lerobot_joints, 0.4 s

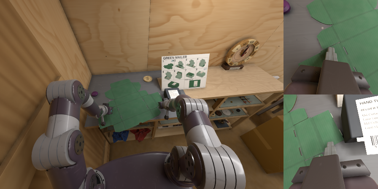R joints 15 -11 96 62 -61 -10 51, 499 -270 919, 63 -1 -78, -3 -100 -1, 0. L joints -2 34 25 108 -25 -27 8, 529 134 921, 59 -21 -78, -34 -94 -1, 0. Torso joints 742. Base. Camera 19 -14 1616, 65 -13 -75, -19 -98 0
{"right_j1.pos": 15.0, "right_j2.pos": -11.3, "right_j3.pos": 96.3, "right_j4.pos": 61.6, "right_j5.pos": -61.5, "right_j6.pos": -10.1, "right_j7.pos": 50.9, "right_grip.pos": 0, "left_j1.pos": -1.6, "left_j2.pos": 33.6, "left_j3.pos": 24.9, "left_j4.pos": 108.4, "left_j5.pos": -25.0, "left_j6.pos": -26.7, "left_j7.pos": 7.8, "left_grip.pos": 0, "t1.pos": 742.1, "forward.pos": 0.0, "left.pos": 0.0, "turn_left.pos": 0.0}

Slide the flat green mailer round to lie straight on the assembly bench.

{"right_j1.pos": 12.3, "right_j2.pos": -7.1, "right_j3.pos": 89.0, "right_j4.pos": 64.4, "right_j5.pos": -56.9, "right_j6.pos": -8.6, "right_j7.pos": 48.5, "right_grip.pos": 0, "left_j1.pos": 0.1, "left_j2.pos": 32.4, "left_j3.pos": 24.9, "left_j4.pos": 108.1, "left_j5.pos": -30.1, "left_j6.pos": -25.2, "left_j7.pos": 11.5, "left_grip.pos": 0, "t1.pos": 745.0, "forward.pos": 0.0, "left.pos": -0.1, "turn_left.pos": 0.0}
